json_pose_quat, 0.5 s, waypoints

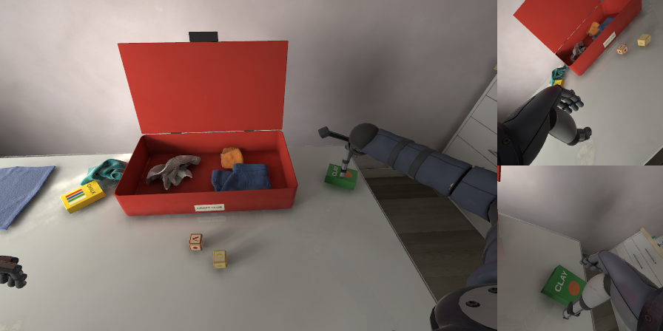R 563 -562 83, 4 -5 -100, 69 -73 7, 96, tips 15 -9 124, 21 102 125, 4 102 125, -13 103 122, -28 100 104. L 430 313 168, 0 0 -100, -84 54 0, 44, tips 15 -17 124, 21 -77 125, 4 -76 125, -13 -77 121, -28 -79 109. Base. Head -22 42. Camera 128 -31 618, 69 -28 -67, -38 -93 0
{"right": {"position": [0.563, -0.562, 0.083], "rotation": [0.032, 0.929, 0.369, 0.011], "gripper": 0.096, "thumb": [0.015, -0.009, 0.124], "index": [0.021, 0.102, 0.125], "middle": [0.004, 0.102, 0.125], "ring": [-0.013, 0.103, 0.122], "little": [-0.028, 0.100, 0.104]}, "left": {"position": [0.430, 0.313, 0.168], "rotation": [0.000, -0.479, 0.878, 0.002], "gripper": 0.044, "thumb": [0.015, -0.017, 0.124], "index": [0.021, -0.077, 0.125], "middle": [0.004, -0.076, 0.125], "ring": [-0.013, -0.077, 0.121], "little": [-0.028, -0.079, 0.109]}, "base": [0.000, 0.000, 0.000], "head": [-0.385, 0.734]}

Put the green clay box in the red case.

{"right": {"position": [0.569, -0.564, 0.024], "rotation": [0.026, 0.927, 0.373, 0.011], "ring": [-0.013, 0.103, 0.121], "little": [-0.028, 0.101, 0.104]}, "left": {"ring": [-0.013, -0.077, 0.122]}}
